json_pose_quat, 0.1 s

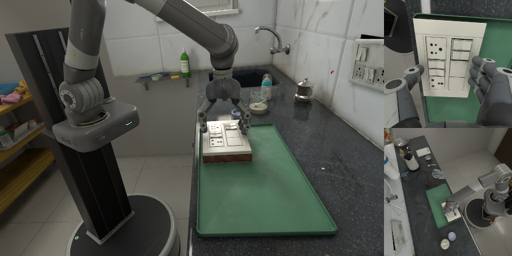R 533 216 78, 0 1 -100, 84 54 0, 110, tips 0 -70 176, 30 64 178, 0 63 178, -30 65 178. Base. Camera 864 -397 444, -54 70 -46, 82 57 -9
{"arm": {"position": [0.533, 0.216, 0.078], "rotation": [0.004, -0.478, -0.878, -0.002], "gripper": 0.110, "thumb": [0.000, -0.070, 0.176], "index": [0.030, 0.064, 0.178], "middle": [0.000, 0.063, 0.178], "ring": [-0.030, 0.065, 0.178]}, "base": [0.000, 0.000, 0.000]}

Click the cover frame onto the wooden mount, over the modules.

{"arm": {"position": [0.535, 0.213, 0.076], "rotation": [0.000, -0.478, -0.878, -0.001], "gripper": 0.098, "thumb": [0.000, -0.058, 0.177], "index": [0.030, 0.059, 0.179], "middle": [0.000, 0.058, 0.179], "ring": [-0.030, 0.058, 0.179]}}
